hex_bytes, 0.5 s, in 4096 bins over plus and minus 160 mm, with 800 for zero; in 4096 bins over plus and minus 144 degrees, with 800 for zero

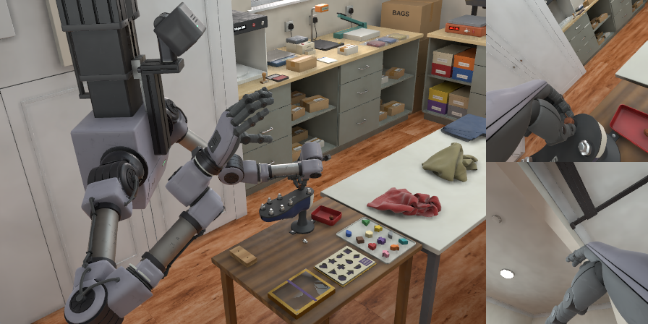R 21 402 975, 95 -9 29, -3 -97 -23, 96, tips 15 -12 123, 26 105 124, 5 106 125, -16 106 122, -40 102 103. L 169 1042 1774, 0 100 0, 45 0 -89, 9, tips 14 -33 124, 21 -57 125, 5 -58 125, -12 -43 56, -28 -40 51. Base. Camera 1232, -3 46 89, 100 7 0

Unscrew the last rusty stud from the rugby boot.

8008008008008008000008008008008008008008008008008008008008008008007FA7FB8008007FF67BFFF80D8438277FF7D98168007DB80F800800800800800800800800800
